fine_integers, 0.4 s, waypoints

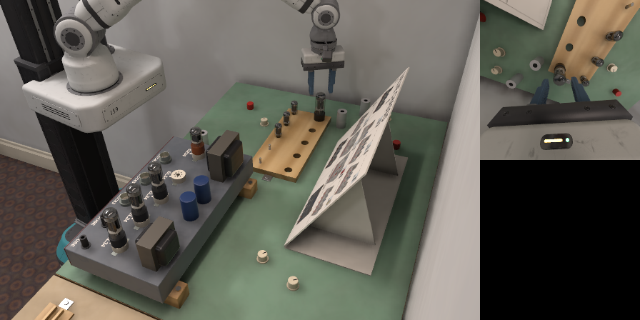R 646 319 120, 0 1 -100, -80 -61 0, 44. Base. Camera 1132 -745 795, -47 63 -62, 83 56 -6
64572,31908,11959,-28101,13916,13,4422,0,0,0

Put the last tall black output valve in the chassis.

64522,31930,5221,-28309,13495,18,4422,-1,0,0
